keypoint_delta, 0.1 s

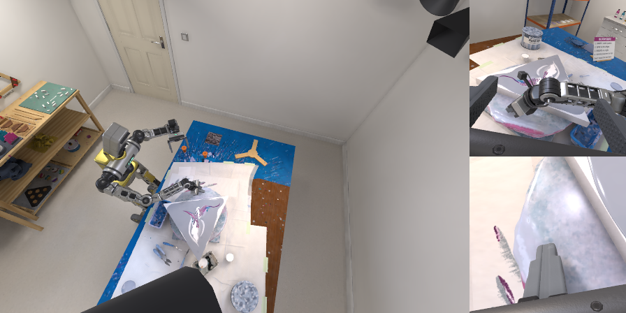R -140 1608 712, 58 81 7, -6 13 -99, 0. L -304 1270 891, 35 29 -89, -93 -1 -37, 110. Base. Camera 2489, 6 83 55, 100 -7 0

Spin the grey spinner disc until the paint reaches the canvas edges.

R486491475472516509471517500 L500500500 B500500500
